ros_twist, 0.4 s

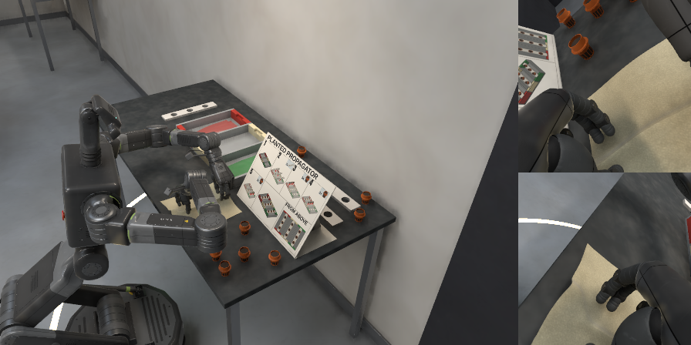R 346 25 31, 0 0 -100, -20 98 0, 45, tips 15 17 124, 24 77 125, 6 77 125, -10 40 66, -22 39 60. L 502 53 31, -1 1 -100, -19 98 1, 32, tips 15 -24 124, 24 -70 125, 6 -70 125, -10 -40 66, -22 -39 60. Base. Camera 134 -1307 1157, 30 75 -59, 93 -36 1

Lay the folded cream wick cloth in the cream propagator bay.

right_twist: {linear: {x: 0.010, y: 0.002, z: -0.013}, angular: {x: 0.00, y: 0.00, z: 0.00}}
right_gripper: {position: 0.045}
right_thumb: {thumb_x: 0.000, thumb_y: 0.000, thumb_z: 0.000}
right_index: {index_x: 0.000, index_y: 0.000, index_z: 0.000}
right_middle: {middle_x: 0.000, middle_y: 0.000, middle_z: 0.000}
right_ring: {ring_x: 0.000, ring_y: 0.000, ring_z: 0.000}
right_little: {little_x: 0.000, little_y: 0.000, little_z: 0.000}
left_twist: {linear: {x: 0.001, y: 0.002, z: -0.013}, angular: {x: 0.00, y: 0.00, z: 0.00}}
left_gripper: {position: 0.032}
left_thumb: {thumb_x: 0.000, thumb_y: 0.000, thumb_z: 0.000}
left_index: {index_x: 0.000, index_y: 0.000, index_z: 0.000}
left_middle: {middle_x: 0.000, middle_y: 0.000, middle_z: 0.000}
left_ring: {ring_x: 0.000, ring_y: 0.000, ring_z: 0.000}
left_little: {little_x: 0.000, little_y: 0.000, little_z: 0.000}
cmd_vel: {linear: {x: 0.000, y: 0.000}, angular: {z: 0.000}}
